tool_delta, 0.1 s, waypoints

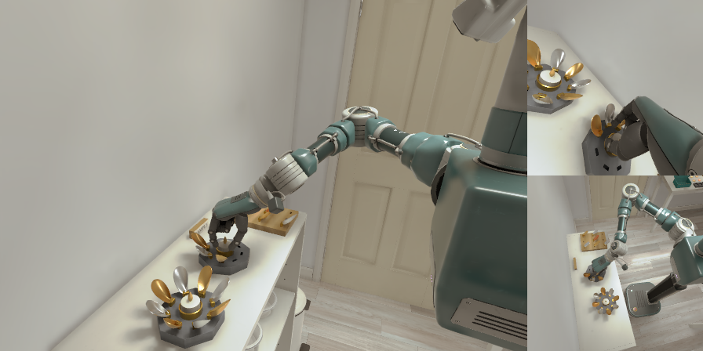R -69 423 639, -16 99 2, -99 -16 2, 12, tips 14 28 124, 15 65 126, 7 45 66, -10 41 58, -22 41 53. Camera 490, 2 36 93, 100 -6 0

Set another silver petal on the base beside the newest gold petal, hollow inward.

R449497460499501469499t500501500i500500500m500499507r500499507l501499505
